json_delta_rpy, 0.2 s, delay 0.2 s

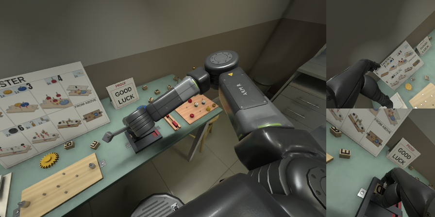R 413 -41 32, 0 1 -100, 99 14 0, 15, tips 15 27 124, 15 68 125, 7 45 63, -10 43 56, -22 42 51. L 408 314 496, 0 0 -100, -100 0 0, 96, tips 15 12 123, 21 -106 124, 4 -106 125, -13 -107 122, -28 -104 102. Base. Head -26 45. Camera 80 -34 526, 62 -31 -73, -43 -90 1

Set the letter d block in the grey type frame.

{"right": {"position": {"x": 0.1, "y": 0.5, "z": 0.6}, "grip": 0.20, "thumb": {"thumb_x": -0.2, "thumb_y": -1.9, "thumb_z": 0.2}, "index": {"index_x": -0.2, "index_y": 3.1, "index_z": 0.2}}}
